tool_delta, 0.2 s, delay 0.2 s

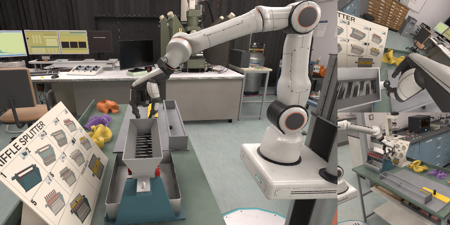R -94 308 802, -2 99 -15, -90 5 44, 21, tips 21 37 177, 22 97 178, 9 61 105, -14 57 93, -31 55 84. Base. Camera 509, 0 35 94, 100 -1 0

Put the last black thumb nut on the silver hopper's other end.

R478508506509515531499t500500500i500500500m500500500r500500500l500500500
